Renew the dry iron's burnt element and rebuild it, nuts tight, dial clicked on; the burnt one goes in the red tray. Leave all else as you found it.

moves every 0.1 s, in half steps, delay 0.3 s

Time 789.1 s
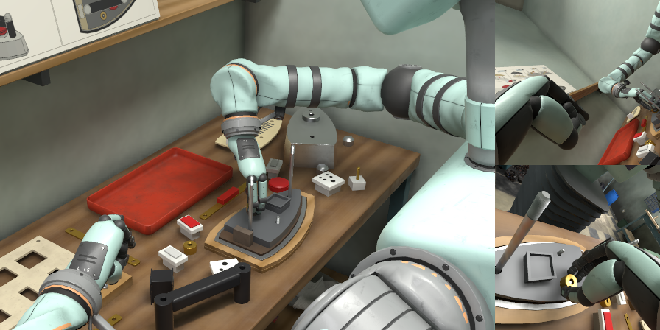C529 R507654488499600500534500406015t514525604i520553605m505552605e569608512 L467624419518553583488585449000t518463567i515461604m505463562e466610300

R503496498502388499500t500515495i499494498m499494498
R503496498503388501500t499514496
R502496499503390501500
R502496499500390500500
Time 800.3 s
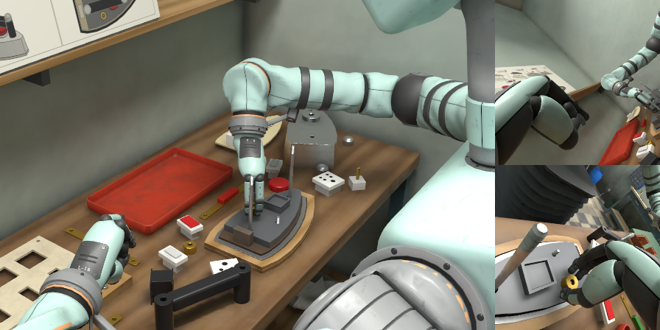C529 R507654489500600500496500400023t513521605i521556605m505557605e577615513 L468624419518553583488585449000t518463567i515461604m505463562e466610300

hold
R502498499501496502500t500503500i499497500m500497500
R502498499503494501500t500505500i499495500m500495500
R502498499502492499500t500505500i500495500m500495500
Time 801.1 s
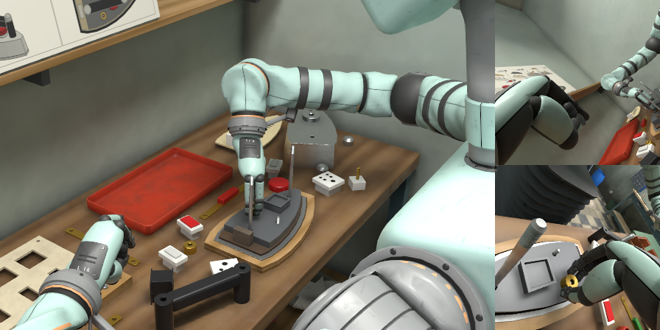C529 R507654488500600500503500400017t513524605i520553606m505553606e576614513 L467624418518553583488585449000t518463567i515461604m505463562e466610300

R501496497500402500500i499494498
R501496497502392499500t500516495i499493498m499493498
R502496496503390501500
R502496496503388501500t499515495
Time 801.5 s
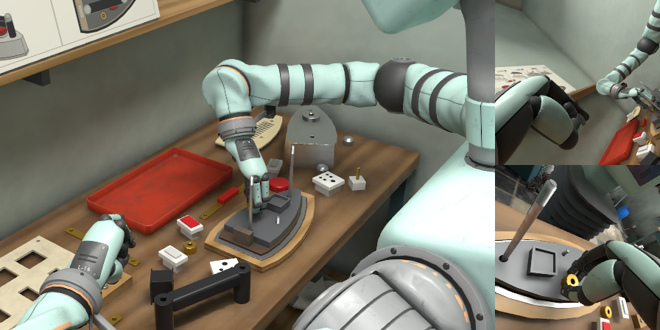C529 R507654489499600500552500415014t514525604i520552605m506552605e564604511 L467624419518553583488585449000t518463567i515461604m505463562e466610300

R502496496502388499500
R501496497502390499500
R502496499502388499500e472454478
R503496498502388499500
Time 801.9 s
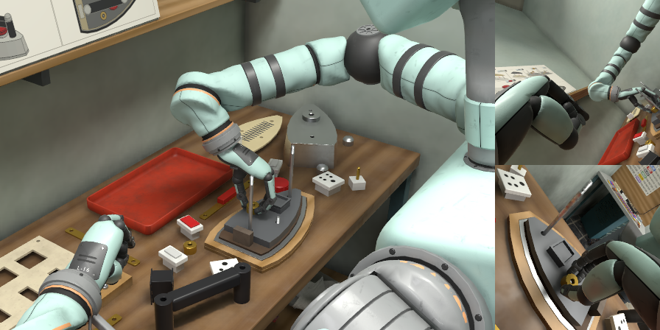C529 R507654488499600500598501481014t515526604i520552605m504552605e551590505 L467624419518553583488585449000t518463567i515461604m505463562e466610300

R503496498500388500500t497515495
R502496499500388500500
R502496499500390500500
R502498499500390500500
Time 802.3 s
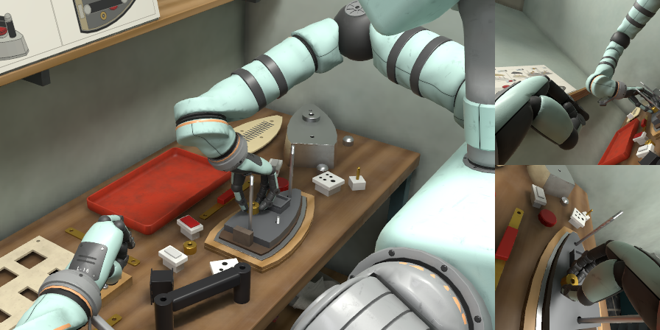C529 R507654488500600500580500561013t514526604i520552605m504552605e548579502 L467624418518553583488585449000t518463567i515461604m505463562e466610300

R503500501500390500500e545478523
R503500501499390503500t502514495m501492496
R504498500499390503500
R503496501500390500500
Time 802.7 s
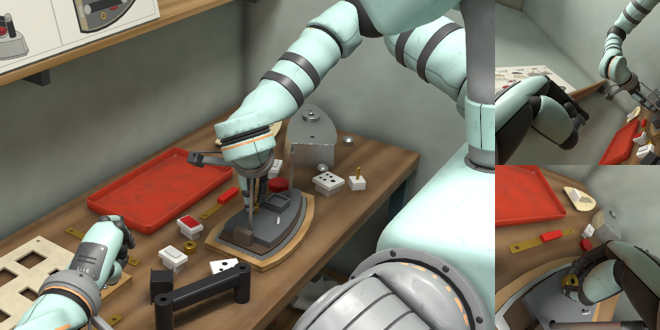C529 R507654488501600500508500600013t511527604i520552605m504553606e555572504 L467624418518553583488585449000t518463567i515461604m505463562e466610300

R502496499500390500500
R502496499498390501500
R502498499498392501500
R502498499498392501500t503515495
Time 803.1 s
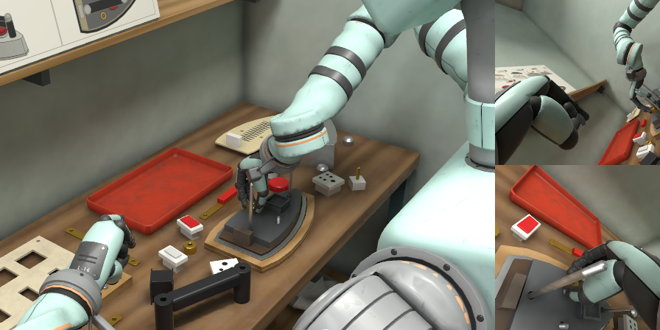C529 R507654488501600501431500572013t512526604i520552605m505553605e572570511 L467624419518553583488585449000t518463567i515461604m505463562e466610300

R501498497498398501500e525472494
R499496498498436501500
hold
R501496497498498501500
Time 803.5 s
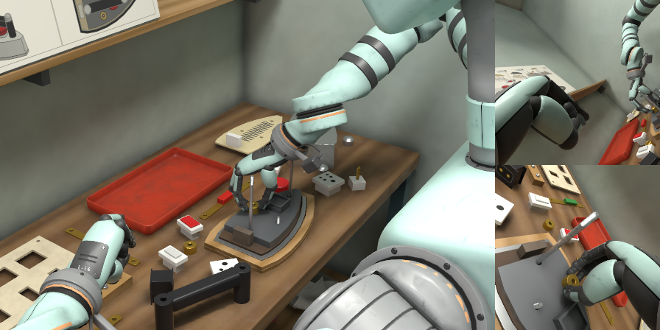C529 R507654488501600501400501499013t512527604i520551605m505553605e586567513 L468624419518553583488585449000t518463567i515461604m505463562e466610300

hold
hold
R501494497500516500500t502512497i499496499m500494498
R501492497500538500500t501504499i500499499m500498499
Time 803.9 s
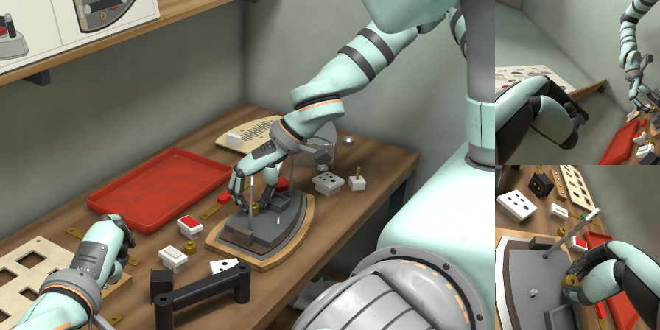C529 R507654489500600500401500489013t513526604i520552605m505553605e586565513 L467624419518553583488585449000t518463567i515461604m505463562e466610300

R501490497500570500500t500499500i500501500m500501500
R501486497500598500500i500501500m500501500e460514500
R499488498500612500500t500498500i500501500m500501500e425502490
R499492498501616502500t500497500i499501500m500502500e405500480
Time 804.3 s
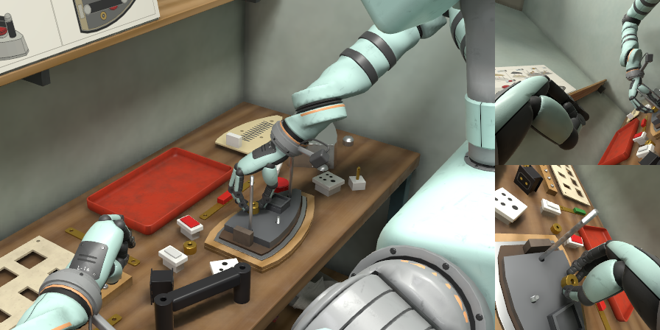C529 R507653489500600500401500517015t513526604i521553605m505554605e586569514 L467624419518553583488585449000t518463567i515461604m505463562e466610300

R499496498501616502500e398500472
R500498500501614502500i500502500
R500496500503614501500i500502500
R502496499502616499500
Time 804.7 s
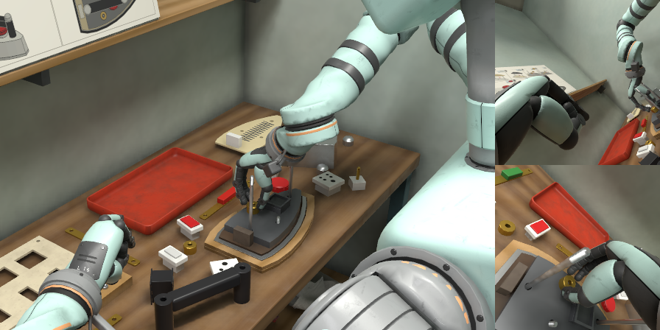C529 R507652488500600499447501585020t513523604i520555605m505556605e569569510 L467624418518553583488585449000t518463567i515461604m505463562e466610300

R502496496502616499500
R503496498502616499500i500501500
R503498498500614500500t500499500
R502498499500612500500
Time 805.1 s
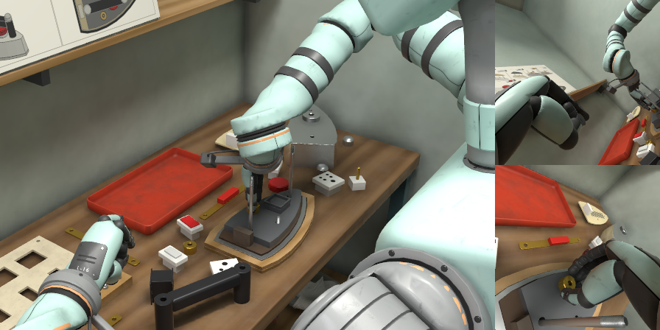C529 R507652489500600500529500596022t512522604i520556605m505557605e553572504 L467624418518553583488585449000t518463567i515461604m505463562e466610300

R502498499500612500500
R502498499500612500500e501554509
R503498501500610500500
R506500501500610500500
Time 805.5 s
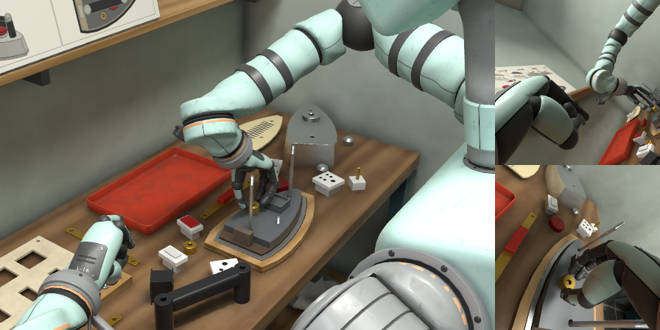C529 R507652488500600500592500540023t512522604i520557605m505557605e548580502 L467624418518553583488585449000t518463567i515461604m505463562e466610300

R504500500500610500500
R503498501500610500500
R503498501498610501500
R504498502499610503500e574580524
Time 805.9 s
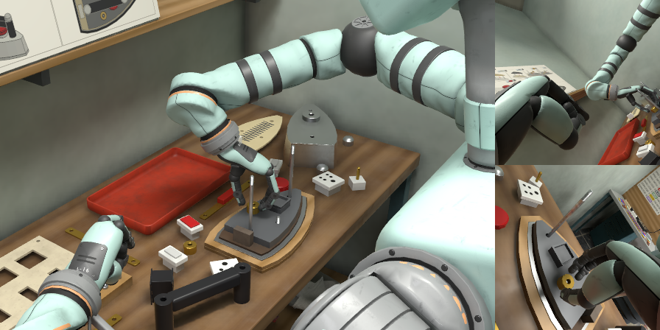C529 R507652488500600500591500458023t512522604i520557605m505557605e554593507 L467624418518553583488585449000t518463567i515461604m505463562e466610300

R504498502501612502500
R503500501499612503500
R502506499499610503500
R502508499499604503500
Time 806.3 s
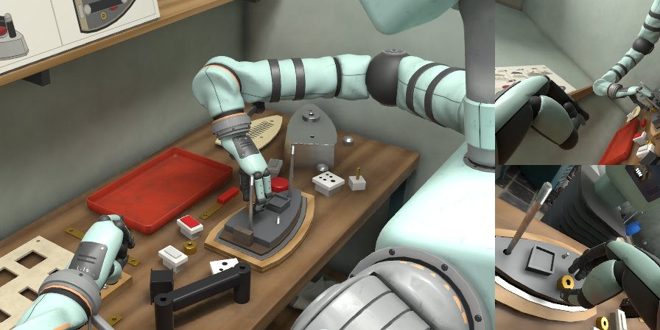C529 R507652488501600501529501404023t512522604i520557605m505557605e569609512 L467624418518553583488585449000t518463567i515461604m505463562e466610300

R502504499499566503500
hold
hold
hold
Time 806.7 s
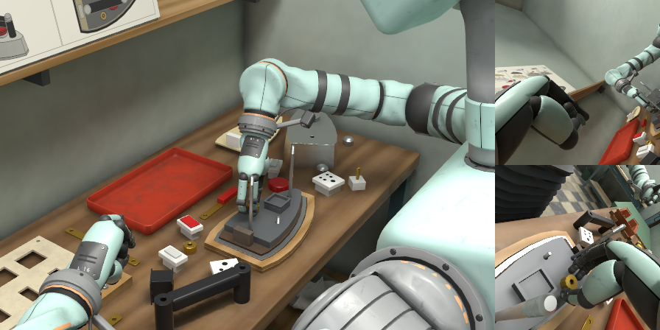C529 R507654488500600500460500408023t512522604i520557605m505557605e585620512 L468624418518553583488585449000t518463567i515461604m505463562e466610300

hold
hold
Rt500504500i500495500m500495500
R502498499500496500500
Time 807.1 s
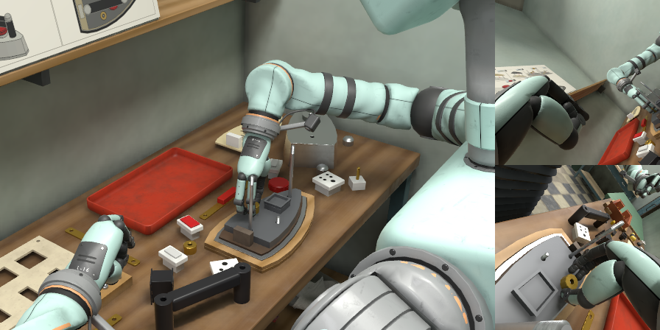C529 R507654488500600500459500409023t512522604i520557605m505557605e586621512 L467624419518553583488585449000t518463567i515461604m505463562e466610300

R502498499500492500500t500504500i500495500m500495500
R502496499500486500500t500501500i499500500m500499500
R502496499500472500500t501506498i499498499m500498498
R502498499500456500500t501511497i499495498m500496497
R502498499500428500500t501514496i499493498m500495497
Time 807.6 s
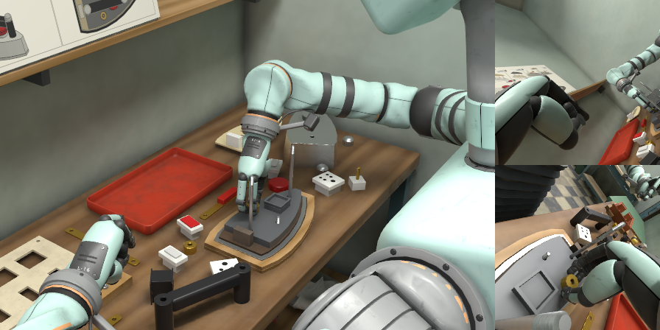C529 R507654488500600500465500406017t512523605i520553606m505552606e584620512 L467624419518553583488585449000t518463567i515461604m505463562e466610300

R502496499501404502500i499493498m500495498
R501496497503394501500t501515496i499493498m500494499
R501496497502390499500t500514496m500494498
R502496499502390499500
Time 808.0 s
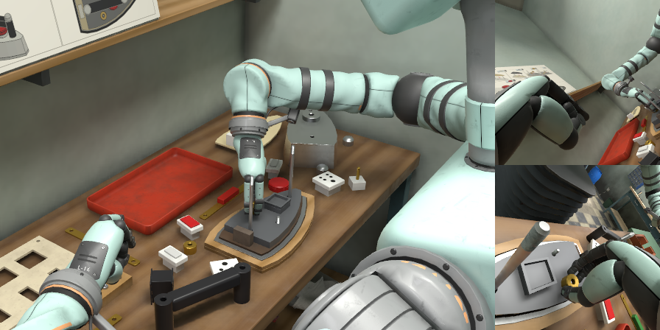C529 R507654489499600500516500401014t513525604i520553605m505552604e573611513 L467624419518553583488585449000t518463567i515461604m505463562e466610300

R502496499502390499500
R502496499502390499500
R502496499503390501500
R502496499503390501500
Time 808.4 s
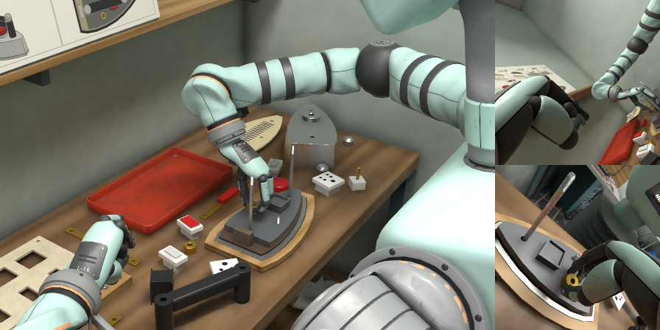C529 R507654488500600500584500445014t514526604i520553605m505551605e556596508 L467624418518553583488585449000t518463567i515461604m505463562e466610300

R502496499502390499500e474454478
R502496499500390500500
R502496499500390500500
R502496499501388502500
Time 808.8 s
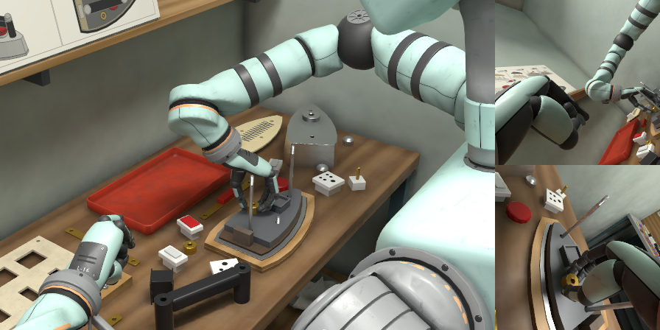C529 R507654488500600500597500524014t514526604i520553605m505552605e548584503 L467624418518553583488585449000t518463567i515461604m505463562e466610300

R502496499501390502500t499513495
R503498501500392500500e534474516
R503500501500392500500
R502498499500392500500
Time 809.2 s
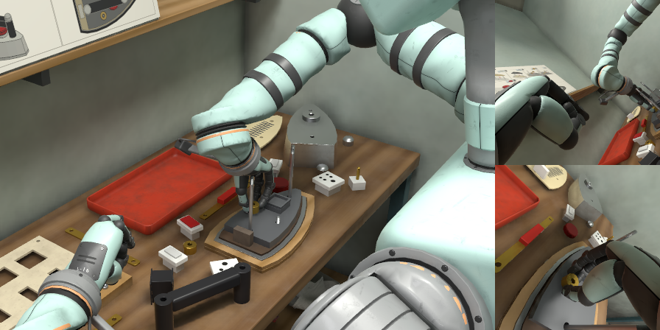C529 R507653488499600500546500589014t513526604i520553605m505552605e550574502 L467624418518553583488585449000t518463567i515461604m505463562e466610300

R502496499500392500500
R503496501498392501500
R503496501498392501500
R502496499499392503500
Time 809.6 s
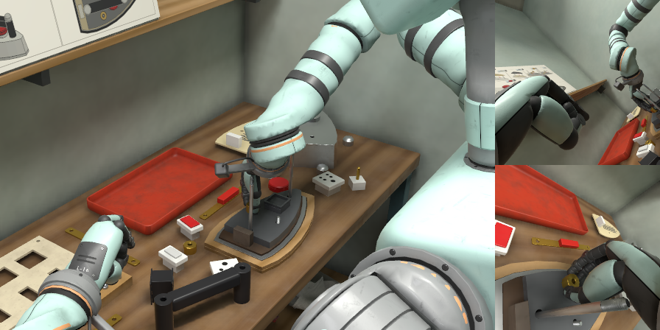C529 R507654488501600501466500594014t511526603i520553605m505553605e562570508 L467624418518553583488585449000t518463567i515461604m505463562e466610300

R503496501498392501500t503513496
R503496501499392498500
R502492499498400501500e529468494
R500490500498438504500e503466489
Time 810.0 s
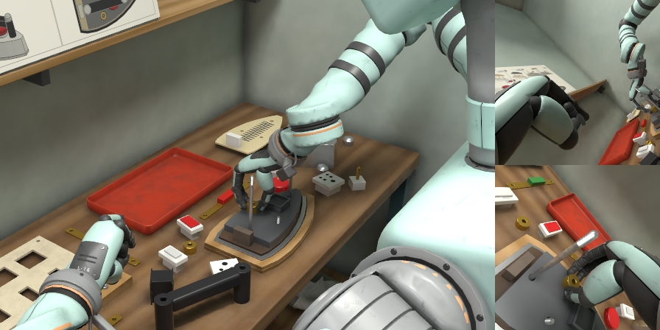C529 R507654488501600501407500538014t510526603i520552605m505553605e582570514 L467624419518553583488585449000t518463567i515461604m505463562e466610300

Re497484495
Rt503510498m500494498
Rt503508498i499495498m500495498
R500494500499500498500
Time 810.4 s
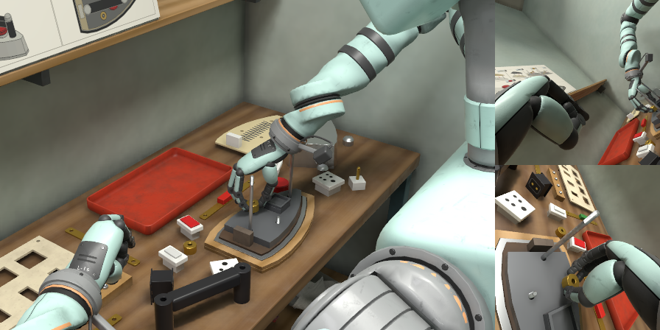C529 R507653488499600501401499490014t511526603i520552605m505552605e586565512 L467624418518553583488585449000t518463567i515461604m505463562e466610300

R502478499m500496499
R502460499500502500500
R501440509500516500500e527478495
R502428522500534500500e538488497
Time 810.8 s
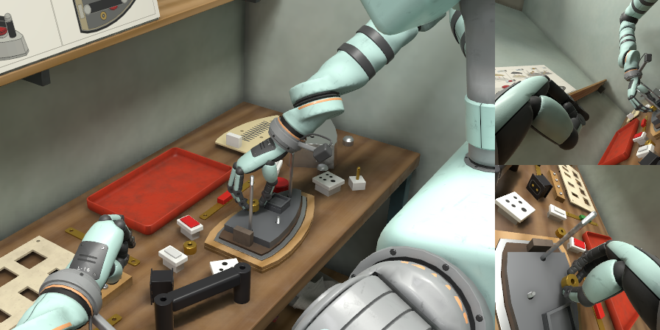C529 R507651489500600500401500490014t513525604i520553605m505552605e586563512 L467624419518553583488585449000t518463567i515461604m505463562e466610300

R502438541500560500500
R500456557500584500500t500511497i499494498m500496498
R497474566500596500500t500512496i499493498m500495497
R495486567501600502500t500514496
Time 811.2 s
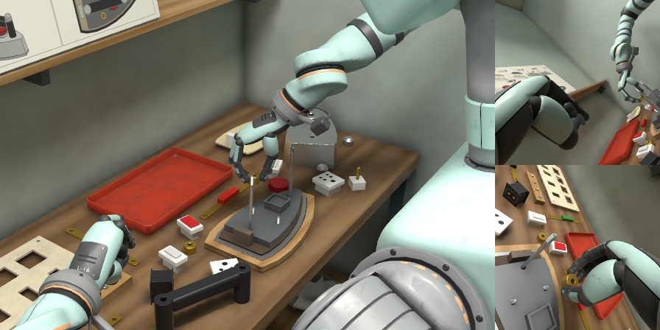C529 R507638494500600500401500516014t513525604i520553605m505552605e593560510 L468624418518553583488585449000t518463567i515461604m505463562e466610300

R496496569503604501500m500494498e440486491
R499500569502604499500i498493498e427484485
R499502569502602499500m500494498e424492484
R499502569503604501500e419506485
